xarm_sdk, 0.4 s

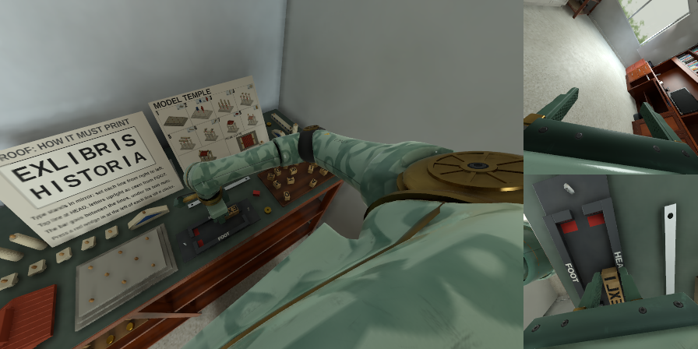R 417 -96 831, -1 0 -100, 99 -12 -1, 32. L -32 376 626, -91 34 -25, 10 75 65, 110. Base. Head -38 51. Camera 121 -47 1380, 49 -39 -78, -62 -79 0
right.set_servo_cartesian([417.0, -96.5, 830.9, -179.4, 0.2, 83.4])
right.set_gripper_position(246)
left.set_servo_cartesian([-32.4, 376.4, 626.4, 110.9, -45.7, -126.0])
left.set_gripper_position(850)
base.move(0.0, 0.0, 0.0)
head.move(-38.0, 51.1)

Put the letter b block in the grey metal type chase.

right.set_servo_cartesian([417.4, -97.9, 846.4, -179.4, 0.2, 83.4])
base.move(-0.1, -0.2, 0.0)
